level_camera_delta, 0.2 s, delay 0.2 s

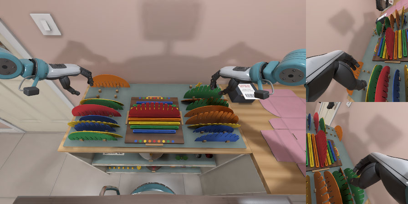R 262 364 347, -7 99 11, -56 -13 81, 19, tips 15 30 124, 21 64 126, 4 64 126. L -283 360 356, 9 99 11, -65 14 -75, 47, tips 15 -16 124, 21 -78 125, 4 -78 125. Base. Head 0 52. Camera 575, 0 79 62, 100 0 0

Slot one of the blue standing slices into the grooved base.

R535496503500491501499t500500500i500500500m500500500 L500500500500500500501t500500500i500500500m500500500 E499500
